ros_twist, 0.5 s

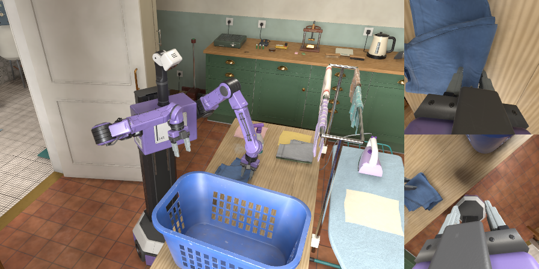R 363 -49 1081, 24 5 -97, 18 -98 0, 60. L 421 320 819, -10 -7 -99, 84 54 -12, 39. Base. Camera 1602 -645 2032, -74 42 -53, 50 87 -1

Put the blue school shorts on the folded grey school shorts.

right_twist: {linear: {x: 0.000, y: 0.000, z: 0.000}, angular: {x: 0.00, y: 0.00, z: 0.00}}
right_gripper: {position: 0.060}
left_twist: {linear: {x: -0.009, y: -0.007, z: 0.000}, angular: {x: 0.00, y: 0.00, z: 0.00}}
left_gripper: {position: 0.030}
cmd_vel: {linear: {x: 0.000, y: 0.000}, angular: {z: 0.000}}
